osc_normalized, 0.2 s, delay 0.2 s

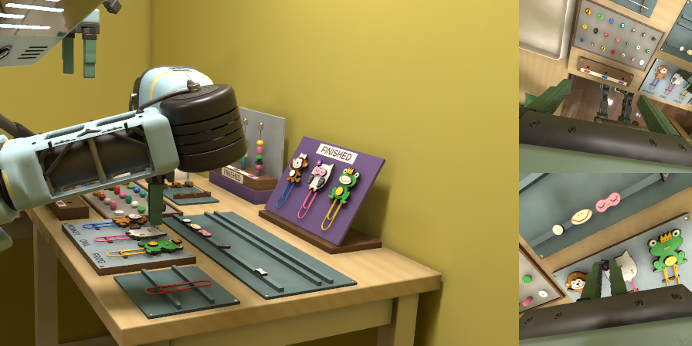R 456 -107 30, 0 0 -100, -31 -95 0, 14. L 425 193 264, 0 0 -100, 0 -100 0, 110. Base. Camera -38 -1115 346, 57 80 -20, 82 -57 5

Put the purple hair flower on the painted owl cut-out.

[0.000, -0.002, -0.014, 0.000, 0.000, -0.005, 0.83, 0.000, 0.000, 0.000, 0.000, 0.000, 0.000, -1.00, 0.000, 0.000, 0.000]
